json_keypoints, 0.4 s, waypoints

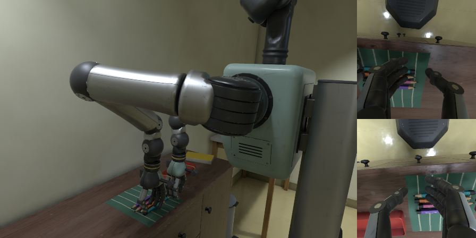R 401 -82 846, -1 0 -100, -3 100 0, 36, tips 0 -28 145, 23 26 147, 0 26 147, -23 27 147. L 406 82 858, 0 0 -100, -2 100 0, 36, tips 0 28 145, 23 -26 147, 0 -26 147, -23 -26 147. Base. Camera -110 682 1359, 55 -81 -21, -82 -57 5
{"right": {"points": [401.7, -82.3, 965.7, 401.8, -109.6, 845.6, 400.3, -53.9, 845.9], "thumb": [0.0, -27.6, 144.8], "index": [23.0, 26.4, 146.8], "middle": [0.0, 25.9, 146.5], "ring": [-23.0, 26.5, 146.6]}, "left": {"points": [405.6, 81.0, 977.5, 405.4, 109.7, 857.6, 406.6, 53.5, 857.4], "thumb": [0.0, 27.9, 144.7], "index": [23.0, -26.1, 146.5], "middle": [0.0, -26.1, 146.5], "ring": [-23.0, -26.1, 146.5]}, "base": [0.0, 0.0, 0.000]}

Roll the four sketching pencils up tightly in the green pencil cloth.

{"right": {"points": [401.6, -79.4, 960.9, 401.9, -107.0, 840.8, 400.3, -50.5, 841.1], "thumb": [0.0, -28.1, 144.9], "index": [23.0, 26.5, 146.9], "middle": [0.0, 26.3, 146.6], "ring": [-23.0, 26.9, 146.7]}, "left": {"points": [405.2, 75.9, 963.9, 405.3, 104.4, 843.9, 406.4, 47.5, 843.9], "thumb": [0.0, 28.3, 144.8], "index": [23.0, -26.4, 146.6], "middle": [0.0, -26.4, 146.6], "ring": [-23.0, -26.4, 146.6]}, "base": [0.0, -0.1, 0.000]}
